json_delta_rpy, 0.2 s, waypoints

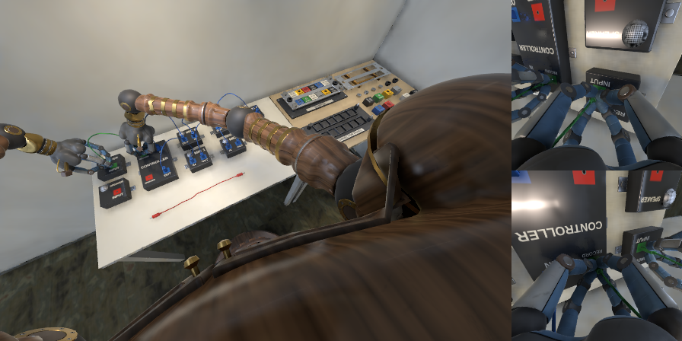R 771 252 68, 5 40 -91, 75 59 30, 7, tips 0 -12 175, 14 -3 177, -3 15 177, -12 0 175. L 769 404 70, 1 -41 -91, -74 61 -28, 5, tips 0 10 174, 15 4 177, -3 -15 176, -9 -1 174. Base. Camera 94 -27 758, 42 -22 -88, -46 -89 0

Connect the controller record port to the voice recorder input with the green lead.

{"right": {"position": {"x": -0.3, "y": 0.9, "z": -8.3}, "rotation": {"roll": 0.2, "pitch": -0.2, "yaw": 0.3}, "grip": 0.00, "thumb": {"thumb_x": 0.0, "thumb_y": 16.8, "thumb_z": -11.4}, "index": {"index_x": -31.3, "index_y": 3.3, "index_z": -22.6}, "middle": {"middle_x": 3.1, "middle_y": -30.2, "middle_z": -21.6}, "ring": {"ring_x": 25.9, "ring_y": -0.1, "ring_z": -18.0}}, "left": {"position": {"x": -0.1, "y": -0.9, "z": -7.4}, "rotation": {"roll": -0.5, "pitch": 0.0, "yaw": -0.1}, "grip": 0.00, "thumb": {"thumb_x": 0.0, "thumb_y": -14.1, "thumb_z": -9.6}, "index": {"index_x": -29.8, "index_y": -4.8, "index_z": -21.3}, "middle": {"middle_x": 3.8, "middle_y": 29.9, "middle_z": -20.9}, "ring": {"ring_x": 24.8, "ring_y": 0.5, "ring_z": -18.2}}, "base": {"forward": 0.2, "left": -0.1, "turn_left": 0.0}}
